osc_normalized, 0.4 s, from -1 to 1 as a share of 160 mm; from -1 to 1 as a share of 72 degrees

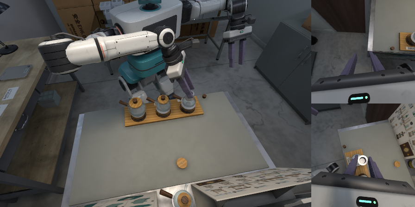R 438 -72 182, 37 28 -88, 62 -79 1, 40. L 439 273 158, 45 -13 -88, -27 -96 0, 49. Base. Camera 692 -431 648, -51 34 -79, 61 79 -4

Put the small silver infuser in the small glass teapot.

[-0.070, 0.132, -0.003, 0.003, -0.003, 0.039, 0.42, 0.004, 0.152, -0.055, 0.001, -0.003, 0.081, 0.23, 0.000, 0.000, 0.000]
